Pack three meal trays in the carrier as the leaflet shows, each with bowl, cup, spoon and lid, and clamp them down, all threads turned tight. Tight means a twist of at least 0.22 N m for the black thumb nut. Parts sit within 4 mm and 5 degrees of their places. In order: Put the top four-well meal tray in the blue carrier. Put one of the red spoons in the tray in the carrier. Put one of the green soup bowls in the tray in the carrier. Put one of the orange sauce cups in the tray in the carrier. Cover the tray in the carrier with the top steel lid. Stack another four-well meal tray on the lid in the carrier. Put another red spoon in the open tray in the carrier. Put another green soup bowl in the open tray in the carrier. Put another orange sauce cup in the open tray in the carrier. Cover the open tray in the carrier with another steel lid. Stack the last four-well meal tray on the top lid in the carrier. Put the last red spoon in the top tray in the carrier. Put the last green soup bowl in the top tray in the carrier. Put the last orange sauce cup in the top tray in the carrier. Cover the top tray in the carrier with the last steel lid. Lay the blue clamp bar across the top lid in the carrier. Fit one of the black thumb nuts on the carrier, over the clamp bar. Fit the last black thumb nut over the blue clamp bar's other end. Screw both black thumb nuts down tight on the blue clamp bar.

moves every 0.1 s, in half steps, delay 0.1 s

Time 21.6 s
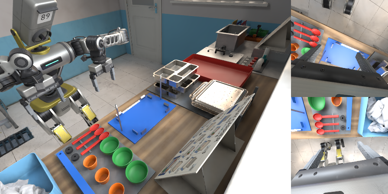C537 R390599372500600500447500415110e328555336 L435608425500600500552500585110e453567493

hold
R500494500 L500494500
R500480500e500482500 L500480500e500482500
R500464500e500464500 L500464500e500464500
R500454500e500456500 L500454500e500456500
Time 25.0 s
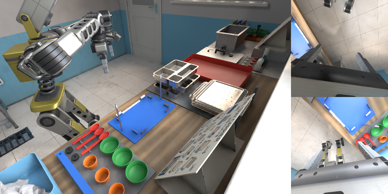C537 R439587437500600500527500404110e424542369 L430595506500600500473500596110e391555566

R500500498 B500500519
L502500498 B500500509
R500500498 B505500502
B515500500
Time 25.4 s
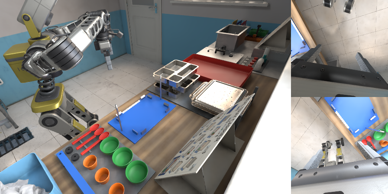C537 R440587442500600500531500405110e428542372 L428595510500600500468500595110e388555568

B527500500
B538500500
B548500500
B556500500
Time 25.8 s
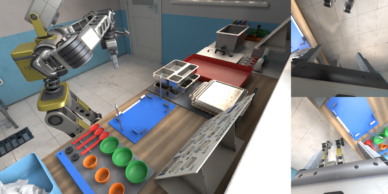C537 R452587446500600500531500405110e443543377 L440595514500600500468500595110e403555573

B561500500
B564500500
B564500500
B562500500
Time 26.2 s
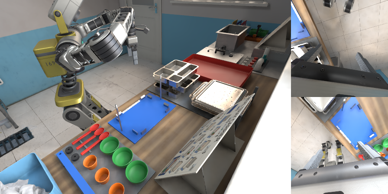C537 R478587454500600500531500405110e469543385 L466595523500600500468500595110e429555582

B558500500
B551500500
B542500500
B532500500
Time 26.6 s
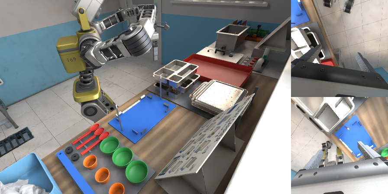C537 R499587462500600500531500405110e486543391 L487595530500600500468500595110e446555588

B521500500
hold
B501500496
B500500488
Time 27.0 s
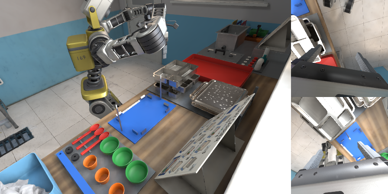C537 R509587465500600500531500405110e495543394 L497595533500600500468500595110e456555590

B502500479
R502502498 B503500470
L500500498 B504500461
B504500453
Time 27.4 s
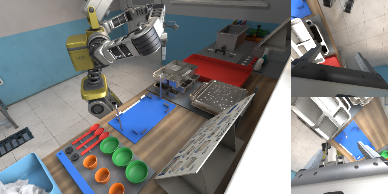C537 R508587459500600500526500403110e491543389 L500595528500600500474500597110e462555588

B505500446
R500500498 B506500440
L500500498 B506499434
B506499429
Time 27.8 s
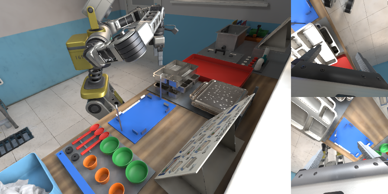C537 R503587441500600500507500400110e472543374 L509595511500600500492500600110e486555574

B507500425
B507500422
B507499420
B507499419
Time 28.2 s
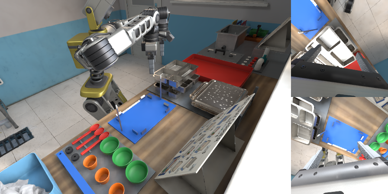C537 R496587424500600500487500401110e454543366 L515595490500600500512500599110e503555560

B507500419
B507500420
B507499422
B506499426
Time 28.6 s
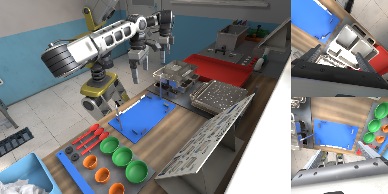C537 R482587405500600500463500407110e427543359 L516595465500600500536500593110e522555535

B506500430
B506500435
B505500441
B504499448
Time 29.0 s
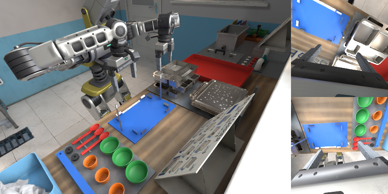C537 R464587390500600500442500418110e397543359 L512595440500600500557500582110e535555504

B504500456
B503500464
B503500472
R502500502 L502500502 B502500480
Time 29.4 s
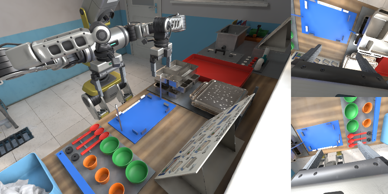C537 R453587384500600500432500426110e385543361 L507595428500600500567500574110e538555490

B501500490
hold
hold
hold
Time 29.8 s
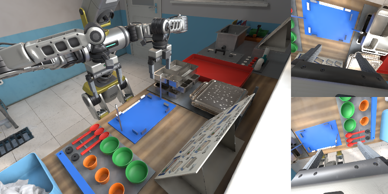C537 R451587383500600500430500428110e383543362 L506595425500600500569500572110e539555488

hold
hold
L502500496498500500500
L507502491494500499500
L512502483488500499500
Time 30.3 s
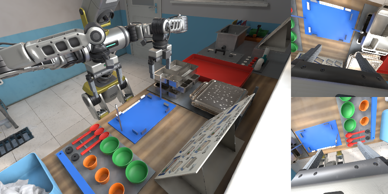C537 R451587383500600500430500428110e383543362 L507595425500600498569501572110e539556488

L517502476484502496500e503498510
L522502471480502496500e504494517
L527500465474502495500e505496521
L533496460469504492500e507500525
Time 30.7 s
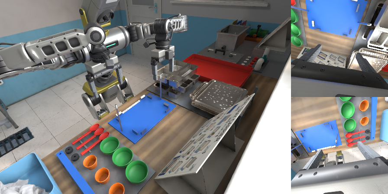C537 R451587383500600500430500428110e383543362 L511596419503599486570508571110e539555490

L540490455467506488500e507502525
L544486451464510485500e506500529
L549480448460512483500e506496533
L553470450456514478500e506500535
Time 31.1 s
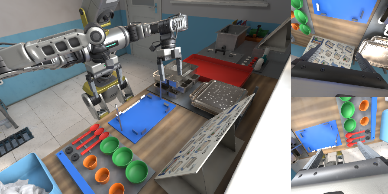C537 R451587383500600500430500428110e383543362 L521593408511590457577520561110e541555498

L554460452455516474500e505502537
L556452455456520468500e505500539
L553444460454522464500e505502543
L546436470455524460500e504502549
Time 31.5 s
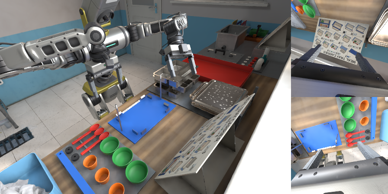C537 R451587383500600500430500428110e383543362 L533582398520566428589519542110e542555506

L537430478455528454500e502504549
L528426487456532450500e500504548
L514426498459534444500e498502548
L499420506460538434500e496500548
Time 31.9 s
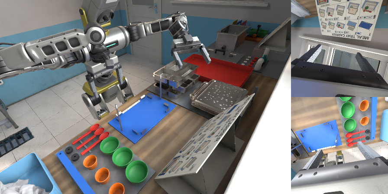C537 R451587383500600500430500428110e383543362 L539569395520535409598497520110e542556514

L478412513462542421500e495500544
L455410521464544405500e493496537
L436420530465546393500e491490537
L424442541468546387500
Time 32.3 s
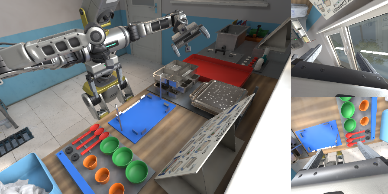C537 R451587383500600500430500428110e383543362 L531548399495498400572431497110e541554526

L417472552472546388500
L418502560478548388500
L425530567482548389500
L439556571487548392500
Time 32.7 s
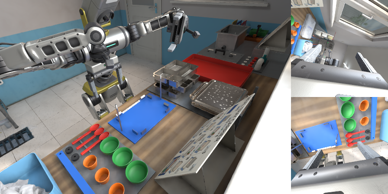C537 R451587383500600500430500428110e383543362 L515546410462499408505400499110e539553532

L456578575493548394500
L476590582497548399500
L495596584502548405500
L515600587509548412500
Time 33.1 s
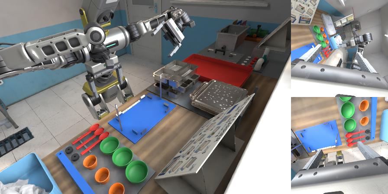C537 R451587383500600500430500428110e383543362 L507566430443539428430432519110e535553541

L531596589514546419500e489498523
L545588588517542426500e489500521
L555578590521540432500e489502521
L561568588526536441500e490500519
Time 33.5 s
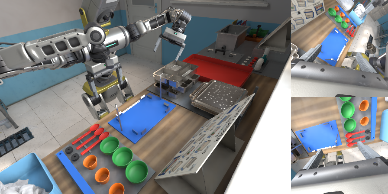C537 R451587383500600500430500428110e383543362 L515584447454572449412470538110e534553545

L564554585527532447500
L562542580528528453500
L559532576527524461500
L554522569526522467500
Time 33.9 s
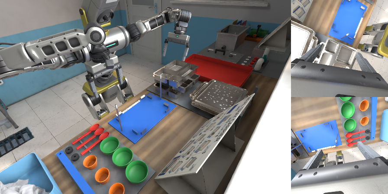C537 R451587383500600500430500428110e383543362 L530595467479595477418496557110e531555550

L549514563526518471500
L540508553523514477500
L533506544518510482500e495500507
L526504535514508486500e495498505
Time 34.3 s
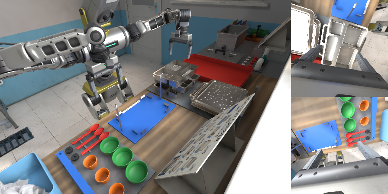C537 R451587383500600500430500428110e383543362 L538598478494600493424500565110e530557552

L517500524511506491500e498498504
L510500515507502495500
L505500507
hold
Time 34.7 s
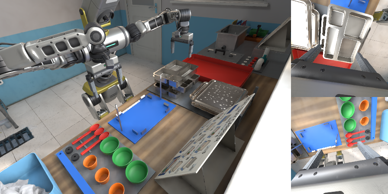C537 R451587383500600500430500428110e383543362 L542598483500600500426500568110e529557553

hold
R500500500500500500460 L500500500500500500460
R496500498500506500460 L500500500502500500460
R493502495500512500460 L500506498502500500460
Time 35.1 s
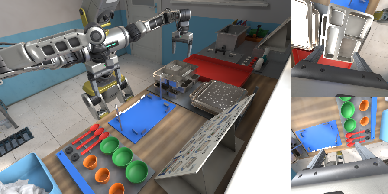C537 R451587383500600500430500429081e383543362 L542598483500600500426500568078e529557553

R485516488500522500460 L500528498500500500478
R478534483500532500500 L498554498
R476544483500536500500 L498568500500502500500
R476546483500536500500 L500568502
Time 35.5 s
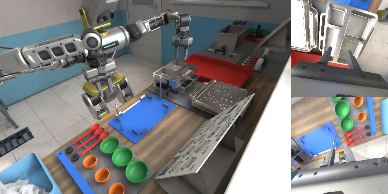C537 R447593380500600500416500446030e377546361 L542608483500600500427499568048e530559553

R476546483500536500500 L500552502
R478546483500536500500 L500530500
R478546483500534500500 L498514500
R476544483500534500500 L500504500
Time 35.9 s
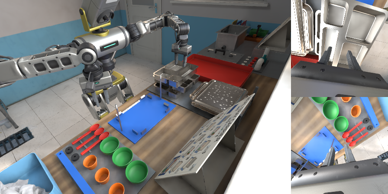C537 R442603376500600500404500471030e371552361 L542616483500600500427500568048e530561554

R476544483500536500500e471514506
R476542483500536500500e473516507
R478540483500536500500e477522505
R476542483500536500500e475522507
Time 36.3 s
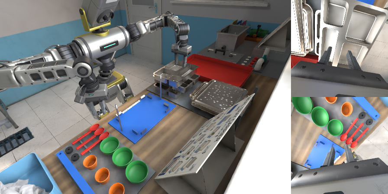C537 R437611373500600500400500494030e366555362 L542616483500600500427500568048e530561554

R476542483500536500500
R476542485500536500500
R475540487500536500500
R473538487500534502500
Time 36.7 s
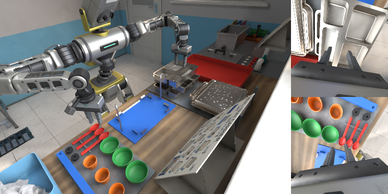C537 R432621370500600500402500522030e361560364 L542616483500600500427500568048e529561554

R473536489500534500500
R473536491500536500500
R471536492500536500500
R473536493500536500500
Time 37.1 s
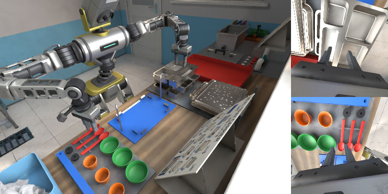C537 R425630367500600501413500550030e354565367 L542616483500600500427500568048e529561554

R474542495500532500500
R476548497500528500500
R484542498498518500500
R494530499498508500500
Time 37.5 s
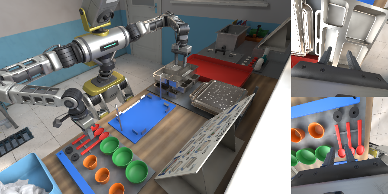C537 R420639366500600500425500567030e350568369 L542616483500600500427500568048e529561554

R498514500
R500504500
hold
hold
L500512500
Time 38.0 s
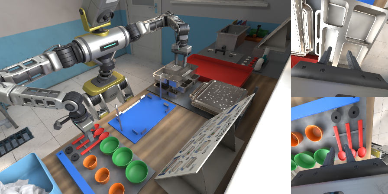C537 R420641366500600500426500567030e350568369 L542616483500600500427500568048e530561554

L500524502
L502538502500498500500
L502546500
L500548500
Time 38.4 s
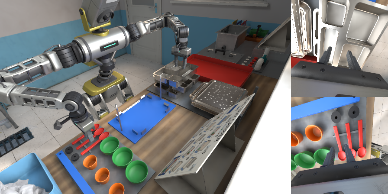C537 R420641366500600500426500567030e350568369 L542621483500600500427500568048e530562554

L500542500
L502534500
L500526500
L500514500e502510500
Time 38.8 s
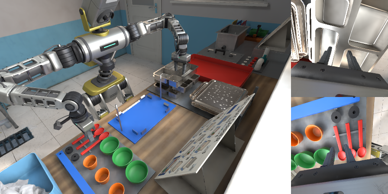C537 R420641366500600500426500567030e350568369 L542631483500600500426499568048e530563553

L500506500
hold
hold
L500500500500500500460
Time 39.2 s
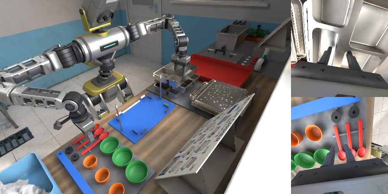C537 R420641366500600500426500567030e350568369 L542632483500600500426500568048e530565553

L500500500500500500460
L500500500500500500460
L500500500500500500490
L500500500500500500490
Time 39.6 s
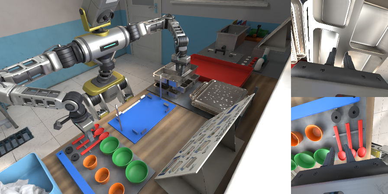C537 R420641366500600500426500567030e350568369 L542632483500600500426500568024e530565553

L500500500500500500490
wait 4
L500486500
L500470500
L498444498
L495418495
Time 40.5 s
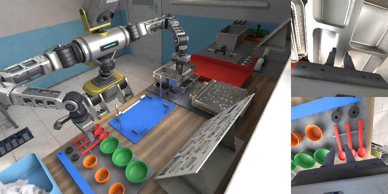C537 R420641366500600500426500567030e350568369 L542628483500600500426500568024e530564554

L493400491
L491392489
L488390484
L482392480
